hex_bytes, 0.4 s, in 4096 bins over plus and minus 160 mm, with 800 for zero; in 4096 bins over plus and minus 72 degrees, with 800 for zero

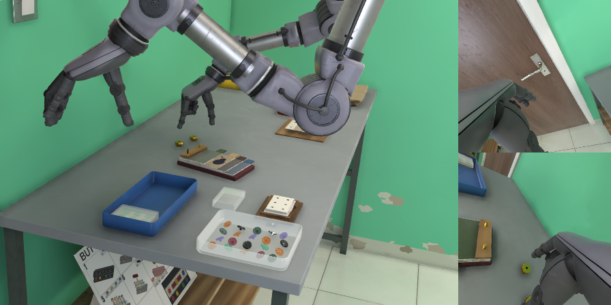R -65 553 1709, 0 100 0, -94 0 -35, 60, tips 15 -6 124, 25 96 127, 5 44 74, -11 40 66, -27 38 59. L -205 309 947, 0 100 0, 100 0 0, 96, tips 15 12 123, 26 -105 124, 5 -106 125, -16 -106 122, -40 -102 103. Base. Camera 626, 2 35 94, 100 -6 0

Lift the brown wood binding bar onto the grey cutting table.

A918C07FD8017FCAEB93580F8A075E80279B7E3800800800800800800800800800800800800800800800000800800800800800800800800800800800800800800800800800800
